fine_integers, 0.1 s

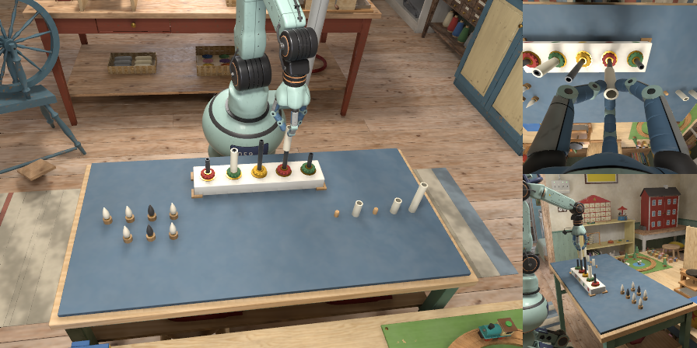R 300 63 220, 1 2 -100, 51 86 2, 16, tips 0 -14 146, 15 9 146, -15 9 146. Base. Camera 1191 -202 913, -71 16 -69, 16 99 6
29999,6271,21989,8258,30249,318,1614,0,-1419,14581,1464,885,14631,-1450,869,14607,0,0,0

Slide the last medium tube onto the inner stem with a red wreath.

30000,6271,21189,8258,30247,320,120,0,-478,14111,166,226,13998,-82,206,13906,-1,-2,0
